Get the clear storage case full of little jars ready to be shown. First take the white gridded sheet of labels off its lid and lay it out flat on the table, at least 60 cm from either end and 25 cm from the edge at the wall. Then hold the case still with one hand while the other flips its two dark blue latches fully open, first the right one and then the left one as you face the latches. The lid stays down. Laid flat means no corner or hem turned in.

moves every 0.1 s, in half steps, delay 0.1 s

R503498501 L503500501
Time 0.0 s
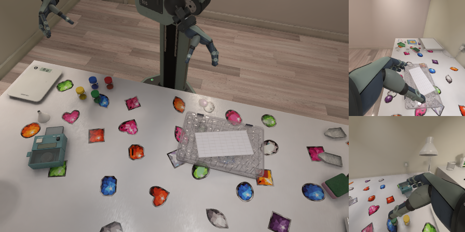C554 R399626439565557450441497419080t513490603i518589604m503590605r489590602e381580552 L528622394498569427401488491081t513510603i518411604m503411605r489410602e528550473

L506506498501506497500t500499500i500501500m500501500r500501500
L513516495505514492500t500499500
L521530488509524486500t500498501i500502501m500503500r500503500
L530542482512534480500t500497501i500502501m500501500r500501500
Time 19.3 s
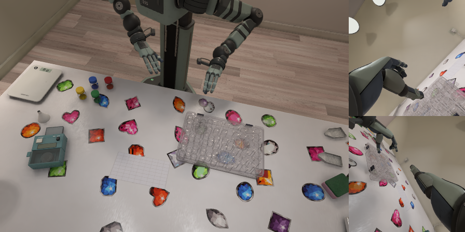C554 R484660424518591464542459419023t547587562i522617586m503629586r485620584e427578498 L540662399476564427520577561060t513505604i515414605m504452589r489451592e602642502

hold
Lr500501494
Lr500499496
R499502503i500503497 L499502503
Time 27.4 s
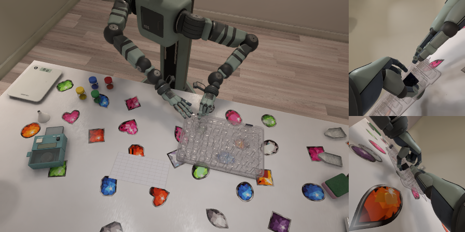C554 R518707405534588467554453431025t547587562i522621580m503629584r484622581e435660483 L539697390478575438523566572026t514488601i514437597m505462553r491464547e603668490

Ri500497503m501498503r502494506
L498496501
Rm501497504 L498496501506500498500
Ri500497503m501496505r503495506 L498494501512500498500
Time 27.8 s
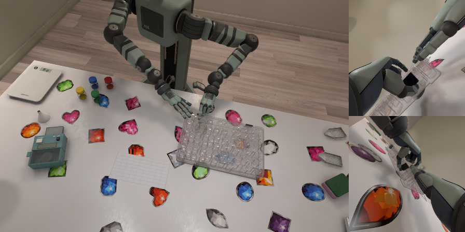C554 R518706405534588467554453430025t547587562i522620581m503629585r484622581e435660483 L539697390478576438522566572025t514487602i514436598m505462553r491464547e603668490

L499492503518500495500
Ri500499502m502496504r503494507 L499494503518500495500
L502502506517500493500t502483491i503520489
Ri500499502 L502500506515500494500t503478486
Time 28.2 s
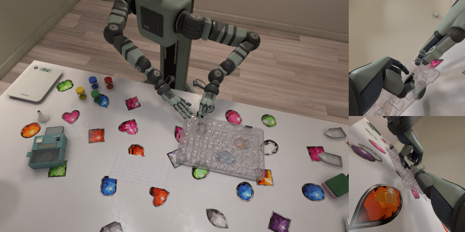C554 R517707405534588467554453430024t547587562i522619582m504629586r485621582e435660483 L539696390480581445523558578008t514475597i515447594m505462553r491464547e604664488

Ri500498502 L500502506511500496500t502480488i502516493
Ri500499502 L500500506t502484490i501507499
Ri500500501 Lt501485492i500505501
Rr501495505 Lt501487492i499504501m500500501r500501501
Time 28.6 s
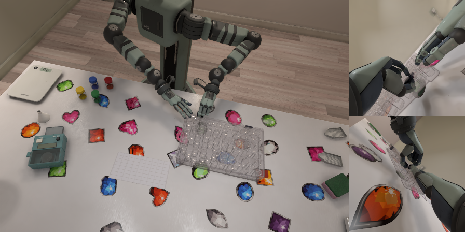C554 R518707405535588467554453431024t547587562i522620583m505628586r486621583e435660483 L539696390481584450524554581002t514474596i517456589m505462553r491464547e604662486

Rm500498503 Lt501487493i499503502m500500502r500501502
Ri501500500m499498503 Lt501492496i500502500m500500501r500500501
Ri500500499 L501502504t500499500i500501500m500500499r500499499
Rm499497503 L501504504t501500500i501500500
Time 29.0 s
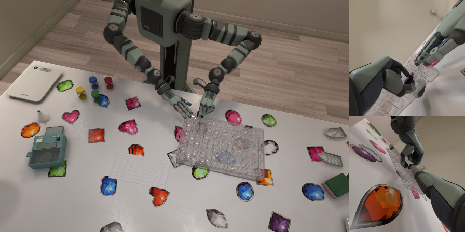C554 R518707405535588467554453431024t547587562i523620583m504629586r486621582e435660483 L539696391481584450524554581003t513475597i516456589m505462554r491464548e604662486

Rm499496504 Lt500500499i500499500
L501506504
Rm500498502r501496504 L500506504t500500499
Ri500501498 Lt501503499i500497501
Ri500501497m500498501 Lt501506497i500492502m500501503r500501503
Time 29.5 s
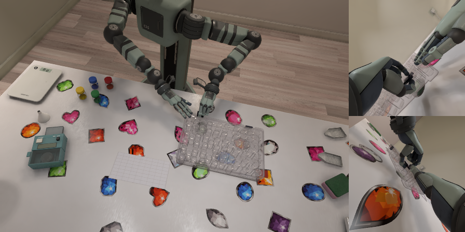C554 R518707405535588467554453431024t547587562i522619583m504628586r485621583e435660483 L539696391481584450525553581005t514476596i516454589m505462553r491463547e604662486

Ri501501497 Lt501506495i499487502m500500505r500501504
Ri501501497 L501502502t500505496i498483501m500500506r500501504
Ri501501497m499499502r501496504 Lt499505498i497480500m500500505r500501504
Ri500501496m499499501 Lt498507499i497487500m500500504r500501504
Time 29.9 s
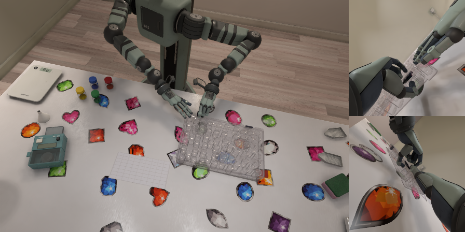C554 R518707405534588467555453431024t547587562i523620583m504628585r485621582e435660483 L539697391481585450525553581019t514482591i515438591m505463558r491465551e604662487

Rm499498503 Li498495500m500500503r500501503
Ri500501496 Li500502501r500501502
Ri500499501 Lt500504501i500500502
Ri500500502 L500498504i500500501
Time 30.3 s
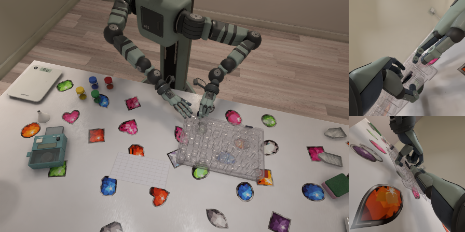C554 R518707405534588467555453431025t547587562i523621579m504629585r485622581e435660483 L539697391481585450525553581029t513488591i513431591m505463562r491466555e604662487

Rm500497503 L510498503498500501500t500503501i500498501
Ri500499502 L530494499494498500500t500503501i500498501
Ri500500501r501495506 L548490492489496500500t500503503i500497503
L558490490487496501500
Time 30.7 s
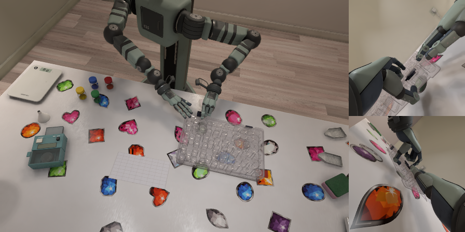C554 R518707405534588467555453431025t547587562i522620581m504629585r485622581e435660483 L543696391482583448524555580034t513492592i513428593m505463562r491466555e604663489

L562492489486496501500t500502502i500498502
L565494490484496504500t500502502i500499502
Rr501496504 L573496489484496504500t500502503i500498503
L585500486482496505500t500502502
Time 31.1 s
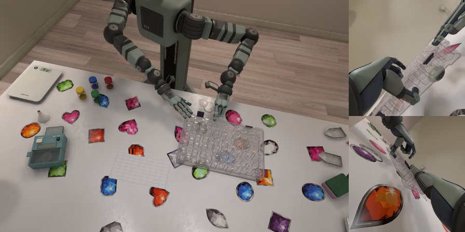C554 R518707405534588467555453431025t547587562i522621581m504629585r485622582e435660483 L556695388482577439521564574039t513495596i513426596m505463562r491466555e604665497

L593502485482496505500t500502502i500498503
Rr501496505 L597504486481494505500t500502502
L593504485482494505500
L585506482488496502500e495522493
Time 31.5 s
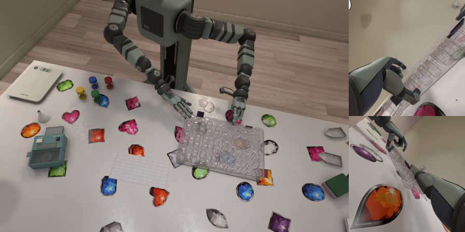C554 R518707405534588467555453431025t547587562i522621581m504629585r485622582e435660483 L576695385482568429516573566042t513498599i513423600m505463562r491466555e603669503

Rr501494506 L572506481494498500500
Rr501493507 L555506481496500501500
Rr501494506 L538504487
Rr501496504 L519502495
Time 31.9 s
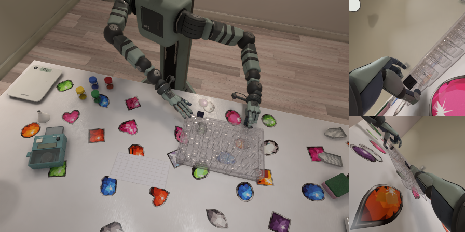C554 R518707405534588467555453431025t547587562i522621581m504629586r485621582e435660483 L590696381482564426515577563043t513498599i513423600m505463562r491466555e602672500

hold
hold
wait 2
L496498495
Rm500497503 L494498490
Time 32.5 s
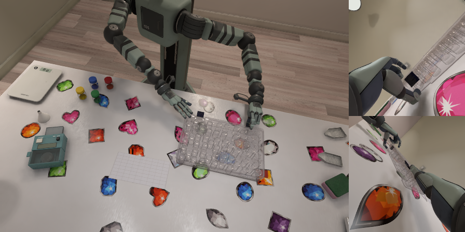C554 R518707405534588467555453431025t547587562i522621581m504629585r485622582e435660483 L592696380482564426515577563043t513498599i513423600m505463562r491466555e603672499

L493498483
L495498481
Rm500497504 L493498483
L496500489
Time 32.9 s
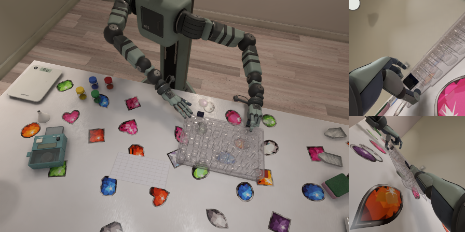C554 R518707405534588467555453431025t547587562i522621581m504629585r485622582e435660483 L591696377482564426515577563043t513498599i513423600m505463562r491466555e603672496

L498500494
L499498496
Rm499497503
L500498500
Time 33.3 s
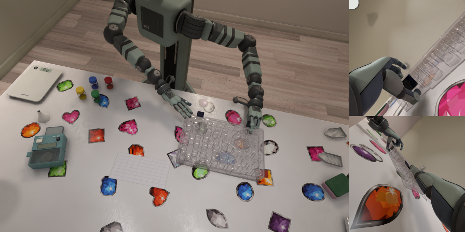C554 R518707405534588467555453431025t547587562i522621581m504629586r485622582e435660483 L590697375482564426515577563043t513498599i513423600m505463562r491466555e603672494

Lt500499498i500501498
Lt500496500i500504500
Lt500499498i500501498
Lt500496495i500503495
Lt500494492i500506492
Rm500497504r500495505 Lt500495497i501509494
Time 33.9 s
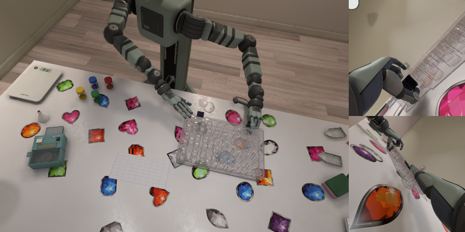C554 R518707405534588467555453431025t547587562i522621581m503629586r485622582e435660483 L590697374482564426515577563038t513495596i513426597m505463562r491466555e603672494

Lt499503503i501510498
Li501510500m500501501
Rm500496504 Lt500494498i500502499
Rm500495505 Lt501483493i501506497m500500498r500500498
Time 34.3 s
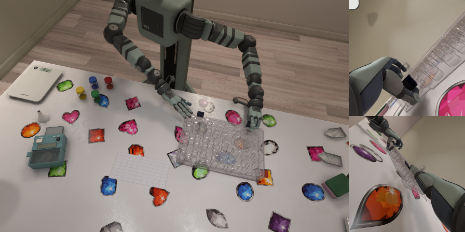C554 R518707405534588467555453431025t547587562i522621581m503629586r485621582e435660483 L590697374482564425515577562033t512496596i514438592m505463562r491466555e602672494

Rm500496504r501496505 Lt501477490i502511494m500500497
Rm500498502 Lt501478491i502513494r500500497
Lt501487496i501508497m500500497
Rr501496504 Lt502483495i501511498r500500498
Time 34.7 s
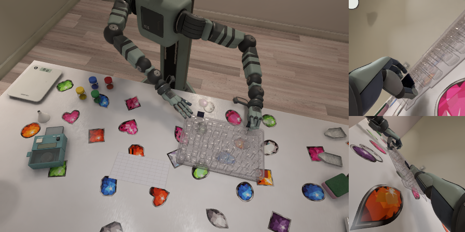C554 R518707405534588467555453431025t547587562i522621581m503629586r485622582e435660483 L590697374482564426514576563015t513482590i515446587m505463559r491466553e603672494

R500506504r501497504 Lt502483494m500500497r500500498
Rr501496504 Lt502481492i502512496r500500498
Ri500498502r501495505 L498496501t502485493i502510497m500500498r500499498
Rr501494505 Lt502488494i501507498m500500498r500499498
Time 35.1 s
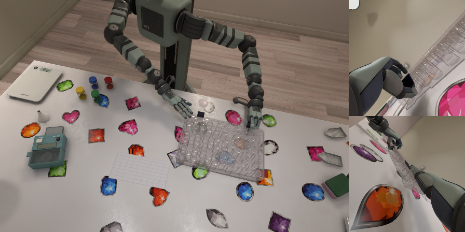C554 R518707405534588467555453431025t547587562i522621581m503629585r485622581e435660483 L590697374482564425514577562014t513481592i515446589m505463556r491466550e602673494

Ri500499501r501495505 Lt502492495i501505499m500500498r500499498
Ri500500499m501497504 L498496501504500499500t501495496i500502500m500500498r500499498
Ri500501498r501495505 L497496503507500497500t501497497i500501501m500499498
Ri500500499m500497503 L497496503514500497500i499500501m500499499
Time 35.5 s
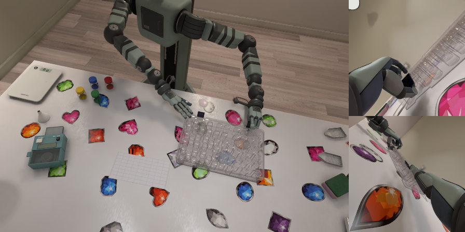C554 R518707405534588467555453431025t547587562i523620582m504629585r485622581e435660483 L590697374482564425515577562014t513481592i515446589m505463554r491465548e602672494

Rm500495505 L497496503518500495500
Ri500500501r501495505 L497496503518500495500i500502501m500500501r500500501
Rm500497503 L499496503518500495500i500503500
Rm500497503 L499498503516500496500t499499499m500501501
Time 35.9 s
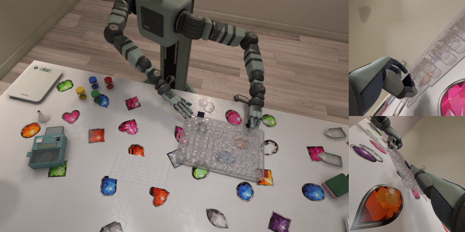C554 R518707405534588467555453431025t547587562i523621581m504629586r485621582e435660483 L590697375484572432517570570014t514480590i515445590m505462553r491465547e604667494

L500500504514500497500t499498499
L500500504514500497500
L500500506514500497500t499498498i500502500
L500500506514500497500t499499498i500502500
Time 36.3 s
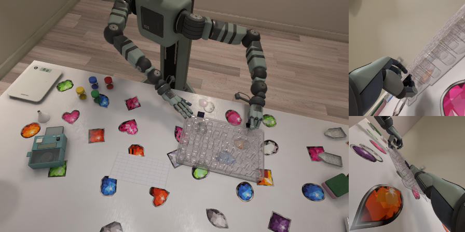C554 R518707405534588467555453431025t547587562i523621581m504629585r485622581e435660483 L590697375486578440518562576014t514480592i515445590m505463554r491465548e604663492

L500500506512500498500i500502500
Rr501495506 L500502504510500498500t501497500i500504500
L501502504506500498500t501497500
L501502504504500499500m500500501r500500501
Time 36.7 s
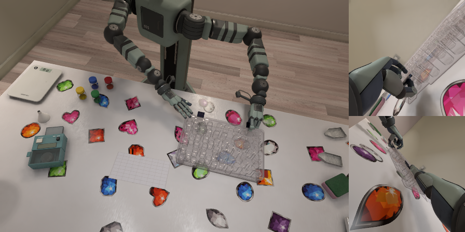C554 R518707405534588468555453431025t547587562i523621581m504629585r485622581e435660483 L590696376487583446519556581012t513479590i515445590m505463554r491465548e605660491

hold
Rm500496504 Lt500499499i500503499
Rr501494506 Lt501500500i500503500
Lt500501500i500501500m500500502r500501502
L501504504t500504500i500496501m500500505r500501504
Rm500496504 Lt500505500i499493500m500501506r500501505
